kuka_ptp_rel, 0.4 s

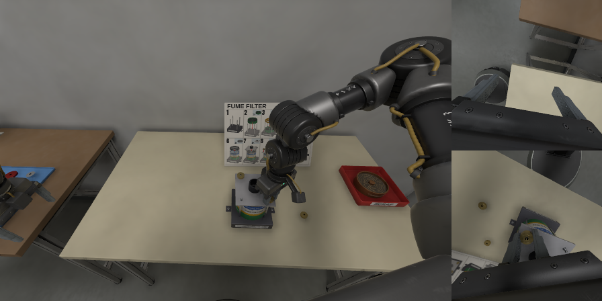R joints 106 34 -117 133 -68 -2 -15, 394 -229 1014, 0 0 -100, -36 93 0, 24. L joints 108 57 -122 96 -72 8 21, 501 470 1013, 0 0 -100, 96 -28 0, 110. Torso joints 821. Base. Camera 130 -19 1521, 70 -17 -69, -24 -97 0

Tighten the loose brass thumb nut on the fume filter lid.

R: PTP_REL {A1 0.40, A2 0.03, A3 -0.18, A4 0.16, A5 0.21, A6 0.17, A7 50.51}
R: GRIP(13.1)
L: PTP_REL {A1 0.23, A2 0.03, A3 0.04, A4 0.10, A5 -0.21, A6 0.10, A7 0.04}
SET_torso({t1 -1.7})
